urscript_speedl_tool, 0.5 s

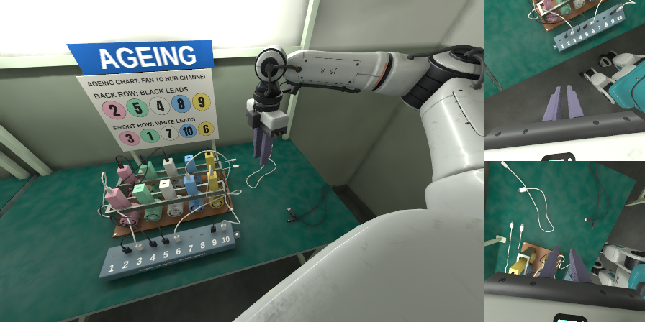R 60 334 385, 0 100 0, 43 0 -91, 28. L -384 226 -13, 0 100 0, 100 0 -4, 14. Base. Head -31 42. Camera 567, 0 67 74, 100 0 0

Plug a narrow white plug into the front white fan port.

speedl(in_tool([0.165, -0.130, 0.144, 0.24, -0.67, 1.25]), a=5) # right
rq_move(199) # right
speedl(in_tool([0.000, 0.000, 0.000, 0.00, 0.00, 0.00]), a=5) # left
rq_move(226) # left
set_base([0.000, 0.000, 0.000])
set_head([0.00, 0.00])
